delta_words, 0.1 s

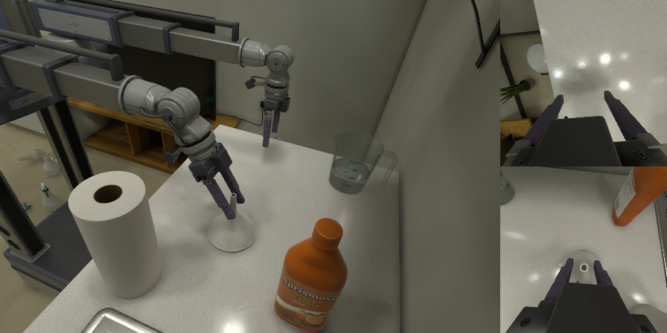R -3 476 447, 46 87 -19, -38 0 -93, 40. L 96 507 783, 0 100 0, -36 0 -93, 80. Camera 1479, 4 63 78, 100 -6 0

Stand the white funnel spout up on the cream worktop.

R right 0 tipaway 0 close 23 L right 0
